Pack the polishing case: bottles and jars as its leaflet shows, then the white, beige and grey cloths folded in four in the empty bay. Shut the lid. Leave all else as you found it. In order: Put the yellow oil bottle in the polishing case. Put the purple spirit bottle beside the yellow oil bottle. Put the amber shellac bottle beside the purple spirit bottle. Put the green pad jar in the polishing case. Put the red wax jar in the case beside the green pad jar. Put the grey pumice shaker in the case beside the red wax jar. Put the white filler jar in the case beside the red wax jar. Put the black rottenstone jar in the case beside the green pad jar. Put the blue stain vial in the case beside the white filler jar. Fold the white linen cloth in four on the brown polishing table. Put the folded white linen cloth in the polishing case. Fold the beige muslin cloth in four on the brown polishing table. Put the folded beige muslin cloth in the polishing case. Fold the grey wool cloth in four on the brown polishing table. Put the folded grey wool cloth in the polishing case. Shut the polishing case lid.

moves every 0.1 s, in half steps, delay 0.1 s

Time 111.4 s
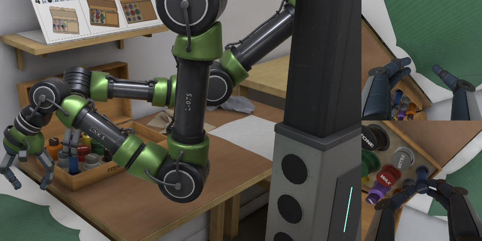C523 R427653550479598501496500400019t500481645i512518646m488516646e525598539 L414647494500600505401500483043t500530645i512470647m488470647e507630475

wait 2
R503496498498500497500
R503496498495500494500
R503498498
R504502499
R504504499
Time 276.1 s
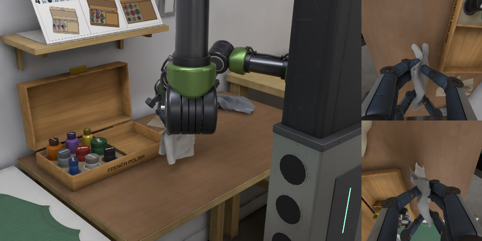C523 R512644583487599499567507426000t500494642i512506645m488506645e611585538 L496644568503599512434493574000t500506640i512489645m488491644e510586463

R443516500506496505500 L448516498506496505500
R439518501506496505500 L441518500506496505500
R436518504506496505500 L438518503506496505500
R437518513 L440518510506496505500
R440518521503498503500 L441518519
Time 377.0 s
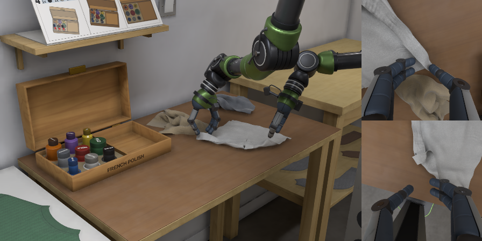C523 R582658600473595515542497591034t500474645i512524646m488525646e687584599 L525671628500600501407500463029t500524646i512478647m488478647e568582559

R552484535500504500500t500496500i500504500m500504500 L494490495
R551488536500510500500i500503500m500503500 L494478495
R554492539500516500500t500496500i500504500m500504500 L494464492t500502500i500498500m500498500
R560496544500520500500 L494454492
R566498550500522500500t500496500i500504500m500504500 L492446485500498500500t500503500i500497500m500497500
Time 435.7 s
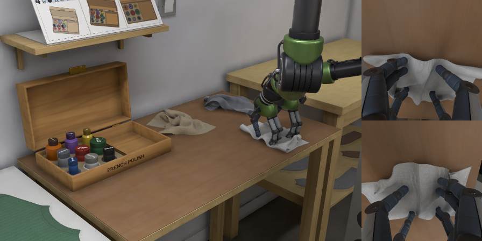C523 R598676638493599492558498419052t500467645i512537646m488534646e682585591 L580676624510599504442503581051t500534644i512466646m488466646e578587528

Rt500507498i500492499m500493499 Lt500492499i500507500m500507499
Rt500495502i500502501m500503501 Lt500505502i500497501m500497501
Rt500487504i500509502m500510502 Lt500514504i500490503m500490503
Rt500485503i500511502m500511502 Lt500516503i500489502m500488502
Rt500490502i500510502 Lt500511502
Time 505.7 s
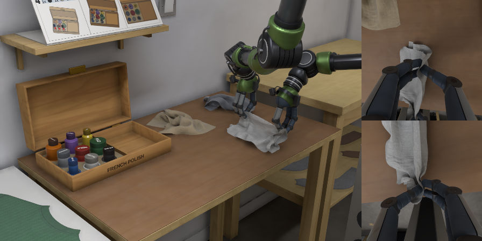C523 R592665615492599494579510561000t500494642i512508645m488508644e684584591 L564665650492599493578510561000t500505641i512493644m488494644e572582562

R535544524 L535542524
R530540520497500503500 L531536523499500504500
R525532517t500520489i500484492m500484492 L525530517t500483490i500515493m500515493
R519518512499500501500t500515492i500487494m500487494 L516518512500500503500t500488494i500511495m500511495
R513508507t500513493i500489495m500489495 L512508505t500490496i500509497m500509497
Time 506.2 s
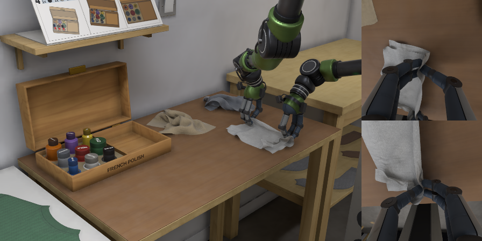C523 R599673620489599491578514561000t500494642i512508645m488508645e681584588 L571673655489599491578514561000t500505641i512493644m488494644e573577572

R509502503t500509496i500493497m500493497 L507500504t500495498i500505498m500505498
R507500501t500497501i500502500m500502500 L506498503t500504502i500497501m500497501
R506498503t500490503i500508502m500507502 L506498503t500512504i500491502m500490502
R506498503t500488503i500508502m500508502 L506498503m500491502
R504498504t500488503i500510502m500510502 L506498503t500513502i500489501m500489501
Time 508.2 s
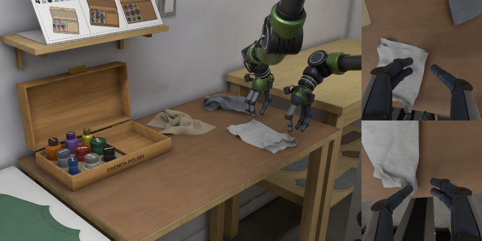C523 R606666626489599491578514561035t500473646i512525647m488525647e681583582 L578666662489599491578514561035t500527645i512474646m488474647e575576576

R501478499 L501476499
R501488499
hold
hold
hold
hold
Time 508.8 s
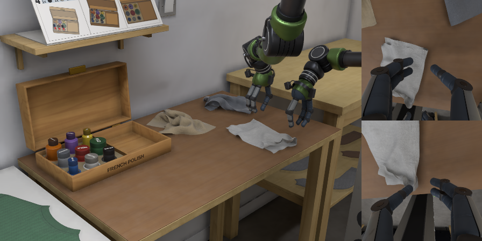C523 R606662626489599491578514561035t500473646i512525647m488525647e682583581 L578662662489599491578514561035t500527645i512474646m488474647e576577574

hold
hold
R498500496
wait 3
R502498504510484507500t500499500i500501500m500502500 L482498484506510500500t500501500i500499500m500499500
R503496511520470513500t500498500i500502500 L465496467510522501500t500502500i500498500m500498500
R505496515529456519500 L450496454513532501500
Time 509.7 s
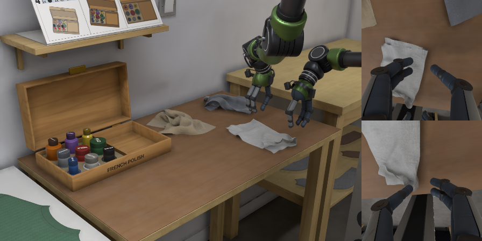C523 R606662626489599492577514562036t500473646i512526647m488526647e682583581 L578662661489599492579514560035t500527645i512474646m488474647e576577573

R503496517533450520500t500498500i500502500m500502500 L444494448514538502500t500502500i500498500m500498500
R505498518537446518500 L440494447516544504500
R504498523542442517500i500502500m500502500 L439494446514548505500t500502500i500498500m500498500
R502496524542438514500t500499500 L437496444513552507500t500501500
R502496524544436511500t500498500i500502500m500502500 L438496443512556508500t500501500i500498500
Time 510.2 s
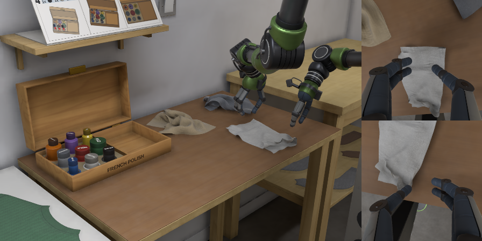C523 R607662630475596509548504587041t500471646i512528647m488528647e683582578 L566661652487599506592510538041t500530646i512472646m488472647e573582560

R502496524546434507500 L440496444510560510500t500501500i500499500m500499500
R502498524548432501500i500502500 L440496444509564511500t500502500i500499500m500498500
R502498524546430494500 L443496447505570513500i500499500
R501498525545426490500t500499500m500501500 L444496451502574515500i500498500
R500498527542424484500 L449498455498576517500t500501500m500499500
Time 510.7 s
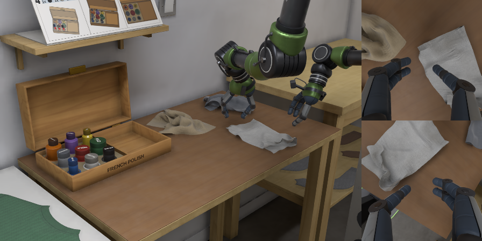C523 R607661636462589525503474597044t500469646i512530647m488530647e684582578 L553661641486597520599515495045t500532645i512470646m488470647e571585551

R498498528540422480500t500498500i500502500m500502500 L455498458494580519500t500502500i500498500m500498500
R495498528537420477500 L457498458491586519500
R495498528536418476500t500498500m500502500 L459498459488592519500i500498500
R494498530534416475500 L463498458485600522500t500501500i500499500m500499500
R494498530533414473500t500498500i500502500m500502500 L466498457485604525500t500502500i500498500m500498500
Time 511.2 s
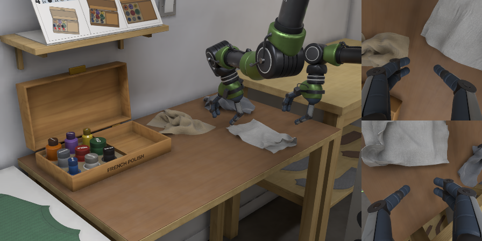C523 R606661643458587527448453571048t500467646i512532647m488532647e683584584 L543660632487596525576526440048t500533645i512468646m488468647e570585551

R494498530530410473500 L472498457485610525500i500499500
R494498527530408473500t500498500m500502500 L476500458485614525500i500498500m500498500
R494500524529408475500 L482500461484616526500t500501500
R495498520527412476500 L487498467485610525500
R498498514521436484500 L493498478489578517500
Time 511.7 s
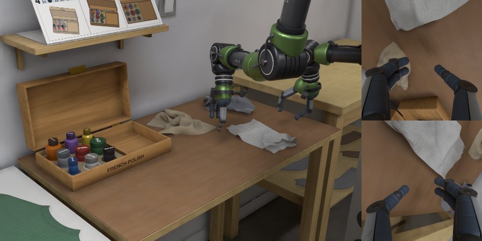C523 R605661649459589520411456512052t500465646i512534647m488534647e679585589 L536661624490596525505525403052t500535645i512466646m488466647e572585548

L498498487493542510500
R500500500
hold
hold
L501500499500500500500
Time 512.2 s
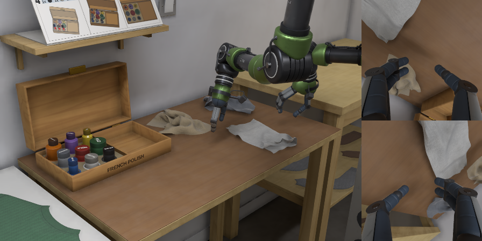C523 R604661651460590516409463482053t500464646i512534647m488534647e679585590 L535660621491597523470519407053t500535645i512466646m488466647e574586544

hold
R500498500504484496500t500499500i500502500m500501500 L501498496499520504500t500501500i500499500m500499500
R499498501514454488500 L505498491493554510500
R494498503521424481500t500499500m500502500 L511498488489586515500t500502500i500498500m500498500
R492500500525406476500t500499500 L519500488487606517500i500499500
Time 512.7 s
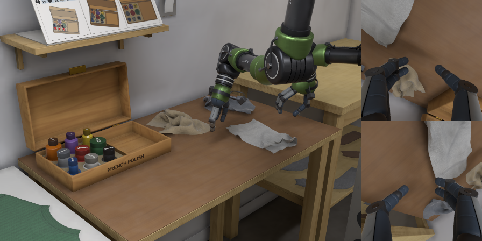C523 R604661651461591514411467468054t500464646i512535647m488535647e679585590 L536660620492597523454517413054t500536645i512465646m488465647e574586543

R489500498524398474500t500498500i500502500m500502500 L528502490486612515500t500502500i500498500
R484500494523396472500 L537502496483612512500m500499500
R481500491520398472500t500498500m500502500 L542504498483610509500i500498500m500498500
R478502488516400474500 L547504502486608506500t500501500
R480502487512404478500i500501500 L547506502489604503500t500501500
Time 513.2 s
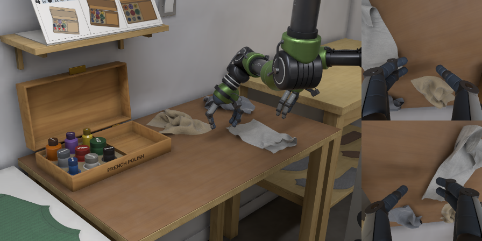C523 R601661650473596504453491412058t500462646i512537647m488537647e681585591 L543661619499599515404503472058t500538645i512463646m488463646e578587534

R481502485509410481500 L548504504493598502500
R481502485508418486500 L548504504496590502500
R481504482505426488500 L547504505497584503500
R481504482505434491500 L546504507500578503500
R479504481503442494500 L543504510501570501500
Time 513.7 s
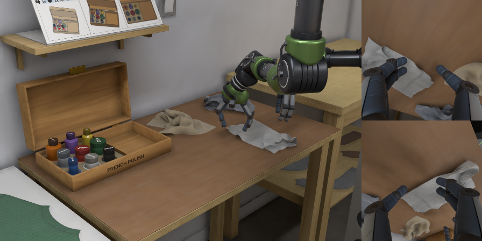C523 R597662647485599497513498401059t500461646i512537647m488538647e681585592 L553662620505600508408502538059t500539645i512463646m488462646e579587526

R479504481504448496500 L543506510501564501500
R479506481503452497500 L541506511503558500500
R481506479503458497500 L541506511503554500500
R481506479501462499500 L540504513503548500500
R484504482501472499500 L532504510503538500500
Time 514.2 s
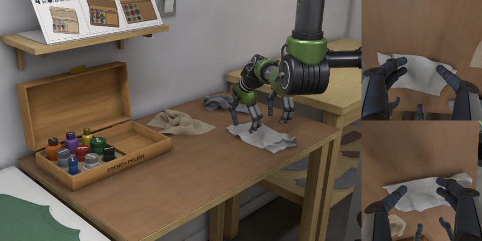C523 R593664643491599495547500412059t500461646i512537647m488538647e680585592 L561664623508599506434501575059t500539645i512463646m488462646e579587523

L520502505
hold
hold
L501498499500500500500
hold
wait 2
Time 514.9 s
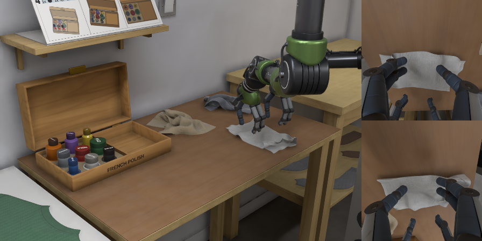C523 R591664641492599494555500417059t500461646i512537647m488538647e680585593 L565664624509599506444500583059t500539645i512462646m488462646e579587523

hold
R501498499500498500500
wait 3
R494516492499502501500 L514516508499502499500
R488534486496502502500 L529534516498504496500
R484548485496502502500 L533550520
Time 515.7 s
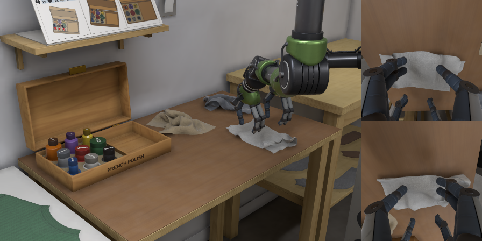C523 R591665641492599494556500417059t500461646i512537647m488538647e680585593 L565665624509599506444500583059t500539645i512462646m488462646e579587524

R485552486496502502500 L528554517498502496500
R493548490497502500500 L517548511
R495538493 L510538504
R500524497 L504522498
Rt500501500i500499500m500499500 Lt500499500m500501500
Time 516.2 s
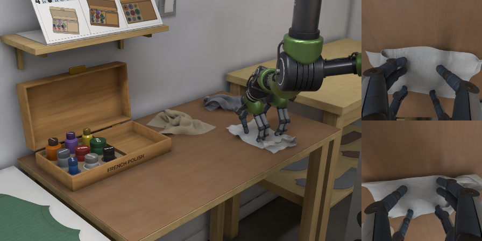C523 R588675639491599491555498416059t500461646i512537647m488538647e675586596 L570675628511599504445503584059t500539645i512462646m488462646e578587530

R500502500t500506499i500496499m500496499 L500504500t500494500i500505500m500505500
R500502503t500512498i500491499m500491499 L499504501t500487498i500510499m500510499
R499500504t500521495i500483497m500484497 L497504503t500477495i500518498m500517497
R497500506t500524493i500479496m500480496 L497502503t500474492i500522496m500520495
R496500504t500516496 L496502504t500483495m500515497
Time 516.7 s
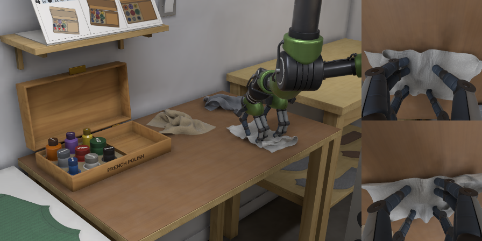C523 R588676639491599491555498416039t500473643i512530646m488529646e675586596 L570676628511599504445502584038t500526644i512470645m488472645e578587531

R496498504t500506499i500492499m500492499 L496500504t500494499i500509499m500508499
R497498503t500497502i500501501m500501501 Lt500504503i500499502m500499502
R497498503t500489505i500508503m500507503 L497498503t500512505i500492503m500492503
R497500503t500485505i500511503m500511503 L497498503t500516505i500488503m500488503
R497500503t500490504i500507503m500507503 L497500503t500511504i500490503m500492502
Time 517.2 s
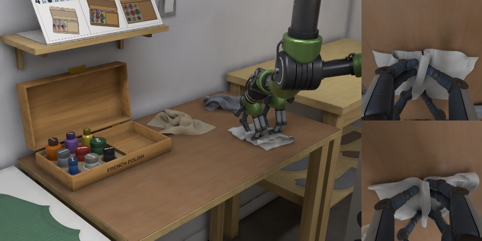C523 R587676641491599491555498416017t500484642i512518644m488518644e674587596 L569676629511599504445502584015t500515642i512484644m488483644e578587532

R499500504 L497500503i500492503
R499500504i500502501 L497502503i500496502
R499500504t500506498i500496499m500495498 L497502503t500495499i500502500m500504499
R497500506t500513496i500490497m500489497 L497502503t500487496i500509498m500510498
R497500506t500521492i500483495m500483495 L497502503t500478491i500517495m500517495
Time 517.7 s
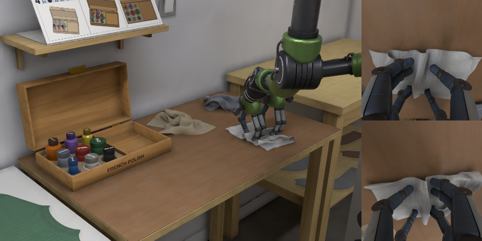C523 R586676641491599491555498416032t500475645i512524646m488524647e672587597 L568676630511599504445502584031t500524645i512476646m488476646e578587534

R497498506t500524489i500480493m500481493 L496500504t500475488i500521493m500521493
R497498503t500513495i500488497m500488497 L496498504t500482492i500517494m500516494
R497498503t500502501i500496500m500496500 L497498503t500491497i500510497m500510497
R497498503t500496504i500500502m500500502 L497498503t500493499i500509498m500508498
R497498503t500497503m500499501 L497498503t500491497i500511497m500511497
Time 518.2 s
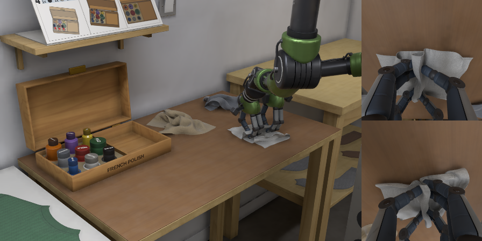C523 R586676643491599491555498416000t500494639i512510643m488510643e672587597 L568676632511599504445503584000t500506639i512489643m488489643e578587535

R497498503t500499502i500499500 L496498504t500489496i500512496m500512496
R497498503t500502500i500497499m500497499 L497498506t500486493i500514494m500514494
R499498504t500503499m500497499 Li500515494m500515494
R499498504i500497500 L500498503t500486493m500514494
R499498501t500502500i500498500m500498500 Lt500487494i500514494
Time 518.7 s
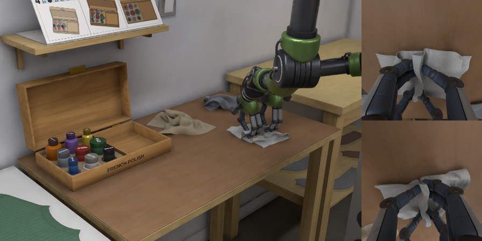C523 R585676644491599491555498416001t500492642i512509644m488510644e671587597 L567676633511599504445503584000t500507641i512490645m488489644e578587536

Rt500501500 L500498500
Lt500488495i500513495m500513495
Rt500505499i500496499m500495499 Lt500483491i500517492m500517492
Rt500505498 Lt500481489i500519491m500518491
Rt500507497i500494498m500494498 Lm500519491
Rt500508496i500493497m500493497
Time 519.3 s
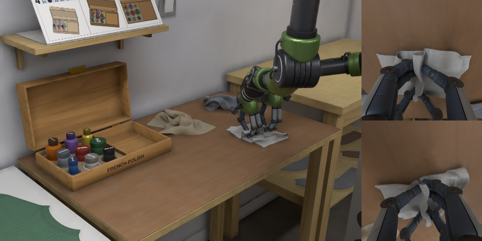C523 R585675644491599491555498416000t500492643i512509645m488509645e670587598 L567676633511599504445502584000t500507641i512490645m488489645e578587536

Rt500508497
Rm500493497
hold
Ri500493497
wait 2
R499480499501498501500 L498480496
R497460497 L497460494501498501500
R493440496503496503500 L494440492504496501500
R488430495503494503500 L492428488504494501500
R478424491503492503500 L485424484503490503500
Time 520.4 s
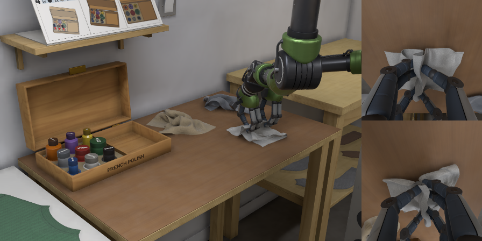C523 R584669644490599492556499417000t500493643i512509645m488509645e672587597 L566669632511599506444501583000t500507641i512490645m488489645e578587533

R470426488504490501500 L477426481504488504500
R461430486506486503500 L469430477504486504500
R457432485506484505500 L464434474506486505500
R454436482506484505500 L462436473506484505500
R454438482504486504500 L462440473504484504500
